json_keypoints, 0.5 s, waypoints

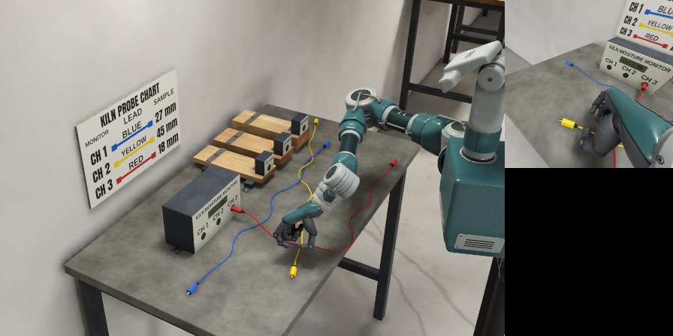R 459 14 886, 0 43 -90, 100 -5 -2, 15, tips 17 26 106, 17 68 108, 6 44 74, -10 40 66, -22 39 59. Base. Camera 323 1282 1957, 16 -83 -54, -98 -19 -1
{"arm": {"points": [459.1, -38.0, 994.2, 441.5, 14.6, 886.4, 476.1, 13.0, 885.6], "thumb": [17.2, 26.2, 106.2], "index": [17.1, 68.2, 107.6], "middle": [6.2, 43.6, 74.0], "ring": [-9.7, 40.1, 65.7], "little": [-21.5, 39.2, 59.4]}, "base": [0.0, 0.0, 0.000]}

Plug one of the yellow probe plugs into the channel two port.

{"arm": {"points": [457.0, 2.6, 950.1, 438.4, 53.6, 841.7, 473.0, 53.1, 841.1], "thumb": [17.2, 26.1, 106.2], "index": [17.3, 67.2, 107.5], "middle": [6.2, 43.7, 73.7], "ring": [-9.7, 39.8, 65.6], "little": [-21.4, 38.9, 59.5]}, "base": [-0.2, 0.0, 0.000]}
